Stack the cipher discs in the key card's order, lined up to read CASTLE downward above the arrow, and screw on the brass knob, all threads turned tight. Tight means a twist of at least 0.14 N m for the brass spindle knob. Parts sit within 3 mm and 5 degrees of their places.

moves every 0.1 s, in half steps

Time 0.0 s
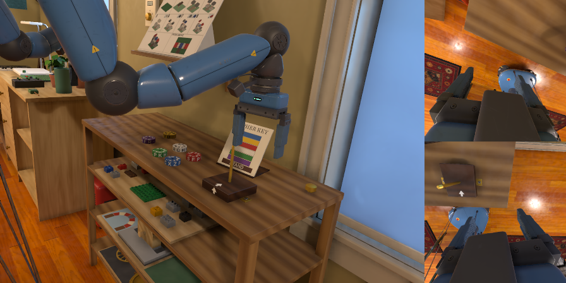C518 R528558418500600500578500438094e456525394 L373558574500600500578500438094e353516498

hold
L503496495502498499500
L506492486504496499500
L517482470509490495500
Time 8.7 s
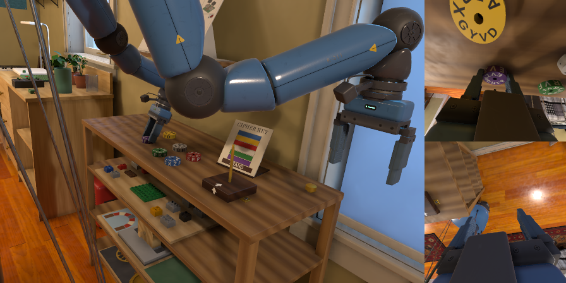C518 R569552381500600500562500422094e493518373 L446598545466592480551500414051e425506500

L503492495499502498500
L507484488499508496500
L513482471500518492500
L519482457499528488500
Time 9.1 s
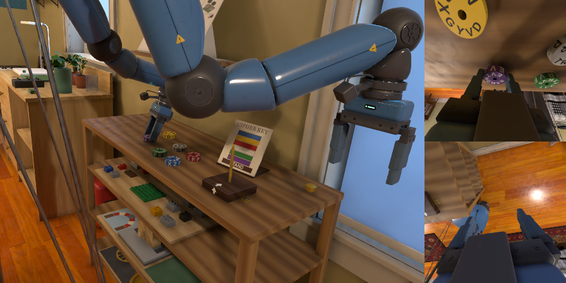C518 R569552381500600500562500422094e493518373 L448595540469593482543497410051e422511493

L525484449496532487500
L527486449496534487500
L527488449499534488500
L527486449499534488500
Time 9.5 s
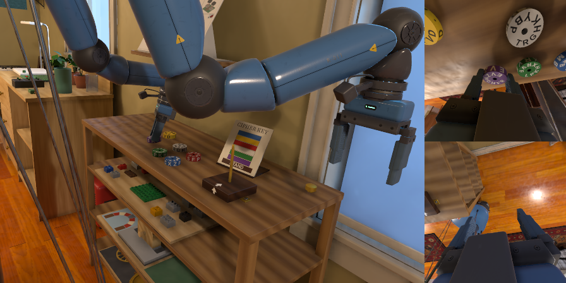C518 R569552381500600500562500422094e493518373 L454592529474596488517493402051e416518480

L530486450499534488500
L530484450499536490500
L530482450499536490500
L532480451499536490500
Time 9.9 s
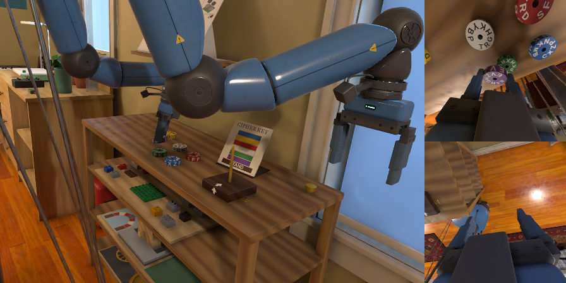C518 R569552381500600500562500422094e493518373 L461588518480598494489492401051e412521471

L533480453499534490500
L533480453500534492500
L530480452500536492500
L532480451502536491500
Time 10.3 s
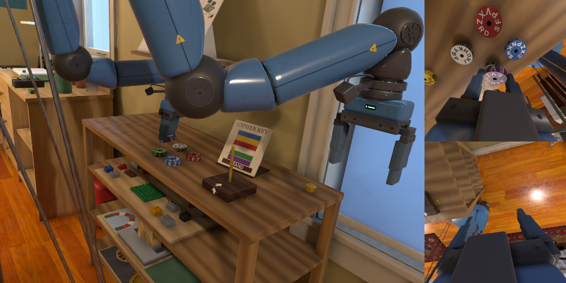C518 R569552381500600500562500422094e493518373 L468584508486599500462494407051e410523465

L532480451502536493500
L533480453503536495500
L533480453503536495500
L533482453504536493500
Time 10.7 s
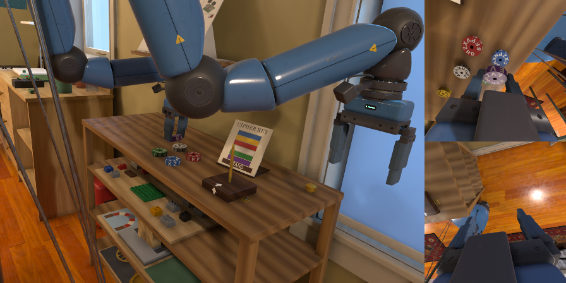C518 R569552381500600500562500422094e493518373 L475579497491599506438499421051e408523462

L533480453504536493500
L532480451505536495500
L532480451505536496500
L530480452505536496500
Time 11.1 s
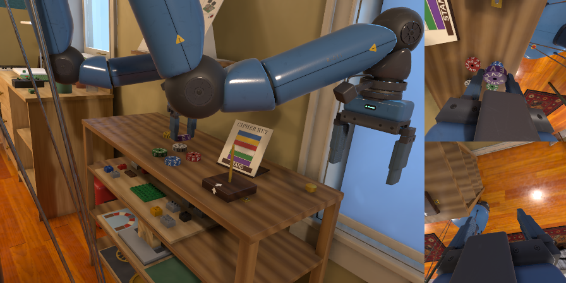C518 R569552381500600500562500422094e493518373 L483575487497599512419504442051e408524459

L532480451505536496500
L532480451506536498500
L533478453508534498500
L533478453508534498500
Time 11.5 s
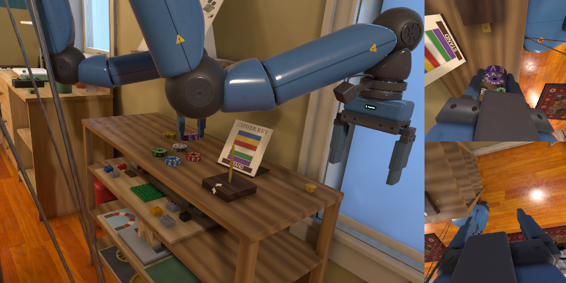C518 R569552381500600500562500422094e493518373 L490571476502598517406508466051e409523457

L532478451508536500500
L530478452508536500500
L530478452508536500500
L533480453510536499500
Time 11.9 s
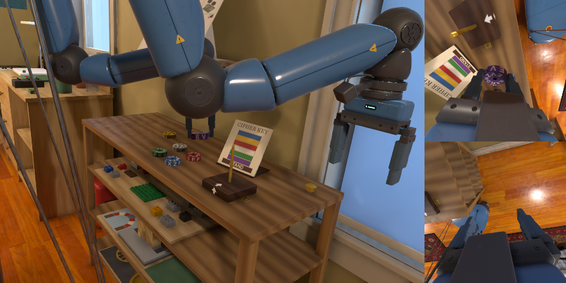C518 R569552381500600500562500422094e493518373 L497566465508597523401510493051e413523454

L535482453511534501500
L533484455511534501500
L536486457511534501500
L536490457511534503500
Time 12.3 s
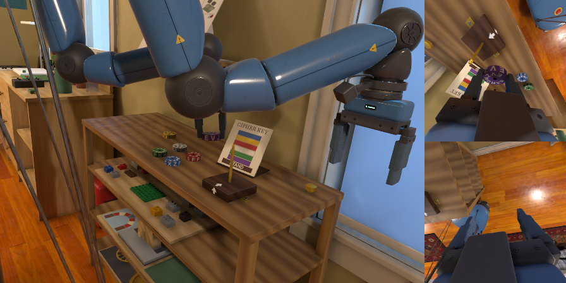C518 R569552381500600500562500422094e493518373 L504563456513595528402508520051e418521451

L536492459511534503500
L537494461511534503500
L532494466511530503500
L527496472511524503500
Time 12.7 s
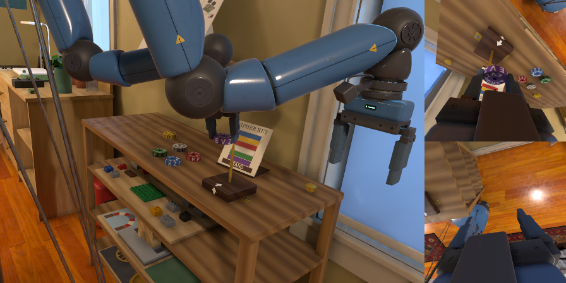C518 R569552381500600500562500422094e493518373 L512562448518593533410502543051e424519447

L520500482507518502500
L511502489502510501500
L503502497502504499500
L500500500
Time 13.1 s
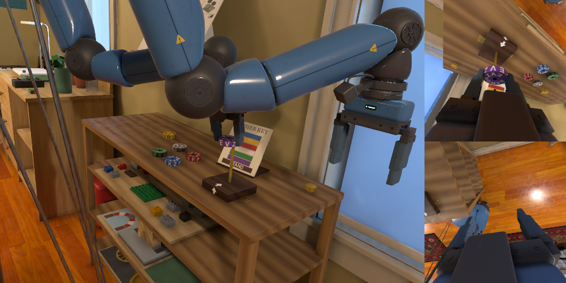C518 R569552381500600500562500422094e493518373 L514562445520592534413500550051e426518445

hold
hold
hold
L505500509
L512502521
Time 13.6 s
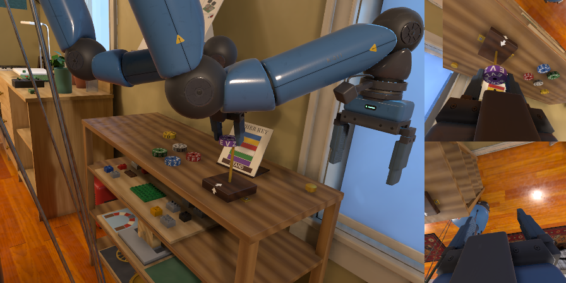C518 R569552381500600500562500422094e493518373 L515562447520592534413500550051e426518446

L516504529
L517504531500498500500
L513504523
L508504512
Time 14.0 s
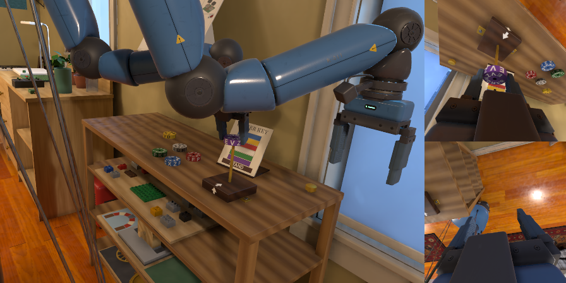C518 R569552381500600500562500422094e493518373 L518563452519592534413500549051e429517447

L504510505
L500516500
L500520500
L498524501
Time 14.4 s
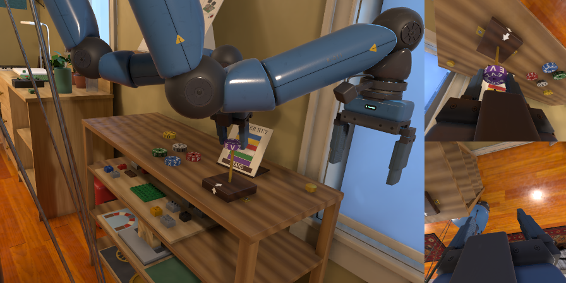C518 R569552381500600500562500422094e493518373 L519567453519592535413500549051e429517447

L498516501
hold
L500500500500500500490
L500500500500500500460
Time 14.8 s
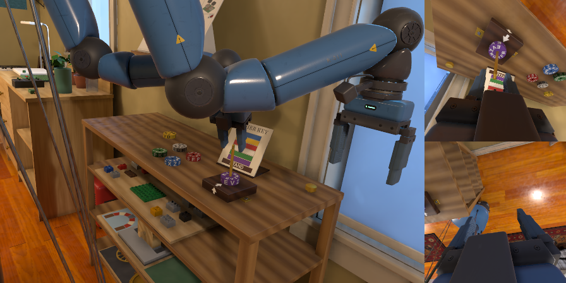C518 R569552381500600500562500422094e493518373 L519569453519592535413500549041e429517447

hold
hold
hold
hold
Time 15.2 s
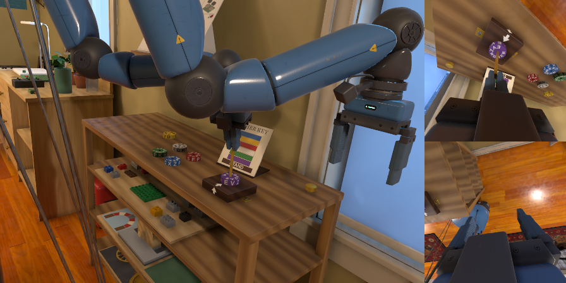C518 R569552381500600500562500422094e493518373 L519569453519592535413500549007e429517447

L498500501500500500540
L498500501500500500540
L500500500500500500540
L500500500500500500540
L500500500500500500540
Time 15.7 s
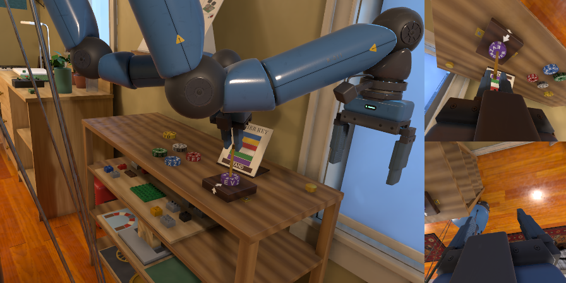C518 R569552381500600500562500422094e493518373 L519569453519592535413500549028e429517447

L500498500500500500540
L500498500500500500536
hold
hold
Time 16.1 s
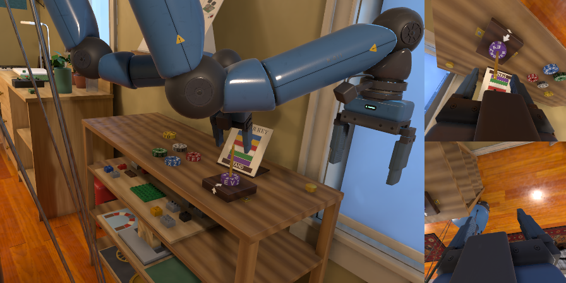C518 R569552381500600500562500422094e493518373 L519569453519592535413500549072e429517447

hold
hold
L498508501
L498518501
L500538500
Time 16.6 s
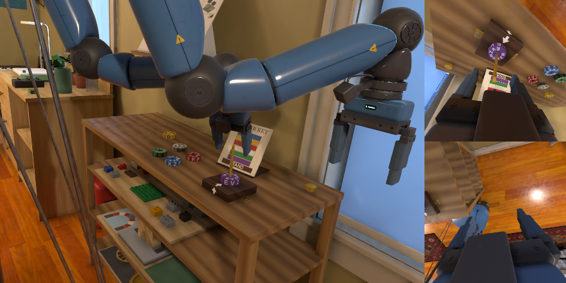C518 R569552381500600500562500422094e493518373 L519572453519592535413500549072e429517447

L501556498
L499566498
L500564500
L500554500
